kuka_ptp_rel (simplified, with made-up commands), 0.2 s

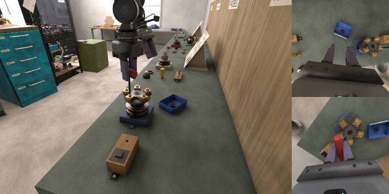R joints 88 -8 -125 96 -56 -5 -134, 325 57 215, 0 0 -100, 53 85 0, 21. L joints 68 79 -119 130 -12 -38 -92, 350 295 237, 48 -15 -87, -31 -95 0, 36. Torso joints 648. Base. Camera 526 -423 424, -24 84 -50, 96 28 1

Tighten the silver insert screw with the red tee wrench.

R: GRIP(0.4)
